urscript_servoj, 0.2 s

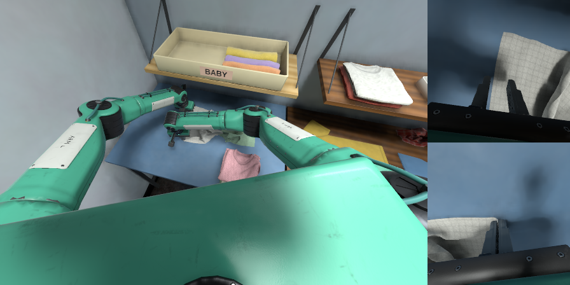R joints 59 0 -92 65 52 -76 84, 595 84 14, 16 -6 -99, 21 98 -2, 2. L joints 73 5 -108 44 87 -47 -162, 770 29 36, 25 -16 -95, -44 -90 3, 28. Torso joints 724. Base. Camera 122 -12 738, 49 -9 -87, -18 -98 0
servoj([1.0354, 0.0021, -1.6034, 1.1389, 0.9067, -1.3287, 1.4582]) # right
rq_move(251) # right
servoj([1.2666, 0.0897, -1.8844, 0.7698, 1.5264, -0.8170, -2.8359]) # left
rq_move(190) # left
set_torso([0.724])
set_base([0.000, 0.000, 0.0000])

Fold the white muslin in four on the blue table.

servoj([1.0311, 0.0022, -1.6049, 1.1418, 0.9055, -1.3287, 1.4633]) # right
rq_move(255) # right
servoj([1.2664, 0.0892, -1.8839, 0.7684, 1.5272, -0.8174, -2.8373]) # left
set_base([0.000, 0.000, 0.0005])
